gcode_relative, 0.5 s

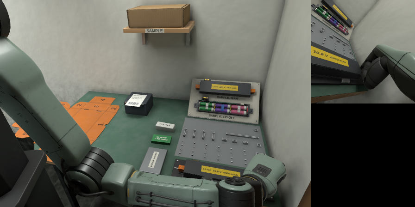R 29 -645 41, 21 -43 -88, 58 -66 47, 0, tips 27 52 97, 23 59 149, 8 53 90, -13 48 80. Base. Camera -344 -315 578, 86 -4 -51, -9 -99 -6

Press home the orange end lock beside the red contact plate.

G91 G1 X0.0 Y-0.3 Z5.0
M100 (index) -0.7 1.4 0.6
